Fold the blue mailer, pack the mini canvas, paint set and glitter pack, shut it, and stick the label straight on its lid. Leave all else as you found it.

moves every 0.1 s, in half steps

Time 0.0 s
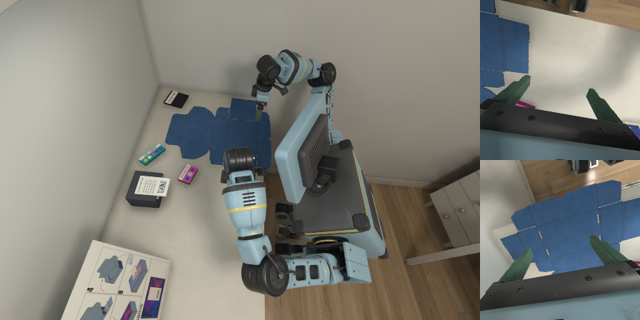C556 R539675434499600501491501400110e606643465 L514684336500600500491500400110e535657268

hold
R500496500 L500496500
R502486499e505484497 L502486499e491504505
R503472498e509466495 L503472501e489500509
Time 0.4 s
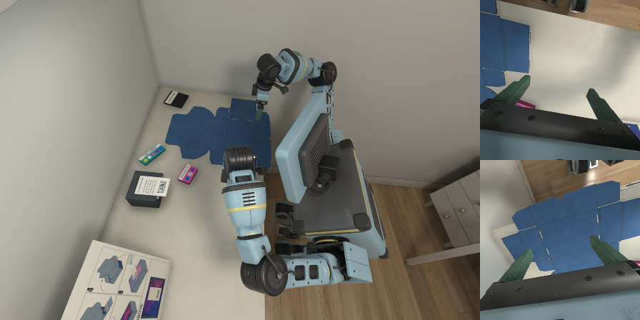C556 R539672434499600501491501400110e606642465 L514682336500600500491500400110e535657268

R503460498e510452494 L503460501e492488510
R503452501e509448492 L502452499e497478511
R501444502501500502500e507446489 L502444499501500502500e503470512
R500452500e507452491 L500454500e505466509
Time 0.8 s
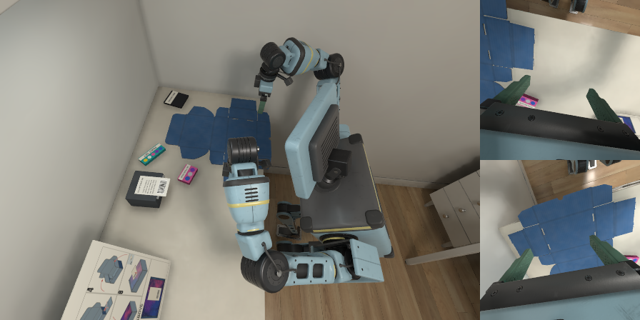C556 R540661434498600501491501400110e608631463 L514670336499600501491500400110e534653270

R500462500e504456495 L500462500e508464505
R498462501e504456495 L498462501e508460505
R498462501e504456495 L500462500e509460504
R500462500e504456495 L500462500e509460504
